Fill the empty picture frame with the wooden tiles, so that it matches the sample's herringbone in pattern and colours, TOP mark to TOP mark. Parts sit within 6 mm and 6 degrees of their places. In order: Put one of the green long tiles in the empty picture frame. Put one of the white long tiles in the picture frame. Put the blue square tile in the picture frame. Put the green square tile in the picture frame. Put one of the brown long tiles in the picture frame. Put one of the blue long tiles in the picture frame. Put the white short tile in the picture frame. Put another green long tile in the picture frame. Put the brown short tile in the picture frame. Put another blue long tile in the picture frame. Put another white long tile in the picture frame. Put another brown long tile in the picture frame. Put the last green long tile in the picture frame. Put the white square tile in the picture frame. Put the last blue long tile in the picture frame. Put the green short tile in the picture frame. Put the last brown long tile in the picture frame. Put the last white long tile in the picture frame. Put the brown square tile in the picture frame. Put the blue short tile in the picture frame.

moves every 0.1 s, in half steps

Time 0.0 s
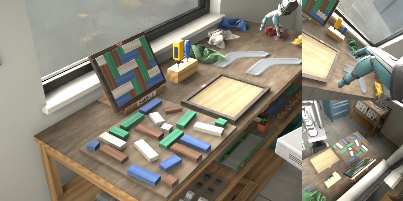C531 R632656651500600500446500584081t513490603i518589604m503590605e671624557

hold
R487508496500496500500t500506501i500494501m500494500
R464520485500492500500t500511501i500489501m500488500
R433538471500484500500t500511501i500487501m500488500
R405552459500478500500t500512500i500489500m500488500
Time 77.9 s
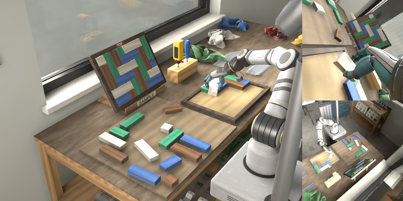C531 R570717632487598517404483522036t513514605i518562605m503563605e625650551

R633500568503536508500
R633500568503536508500
R633500568503534508500
R633500568505534507500
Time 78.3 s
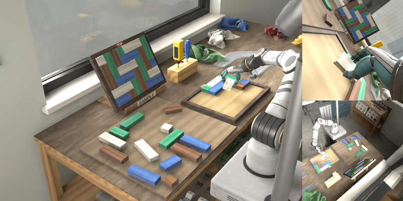C531 R591717643486597521411479539036t513514605i518562605m503563605e631654551

R633502568505534507500
R630504567507536507500
R626508565505534507500
R598524551505526505500
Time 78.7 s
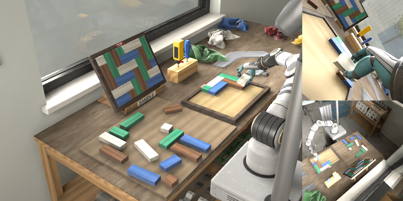C531 R612717654486596526420474555036t513514605i518562605m503563605e634662554

R567538535505518503500
R533536518
R515522508502506500500
hold
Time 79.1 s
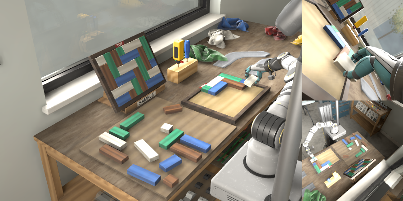C531 R620722658486595528425471560036t513514605i518562605m503563605e635668556

hold
hold
R498500500
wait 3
R496500501
hold
hold
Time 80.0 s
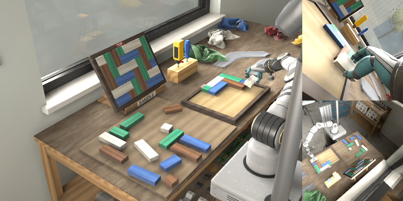C531 R620723659487595529426472560036t513514605i518562605m503563605e635668556

hold
hold
R500514498
R500528498500500502500
R502538500
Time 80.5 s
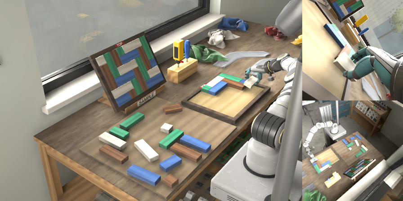C531 R620724658487595528426471560036t513514605i518562605m503563605e636669556

R503538504
R503532506
R503522506t501511498i499493499m500496499
R501514504t500504500i500498500m500499500
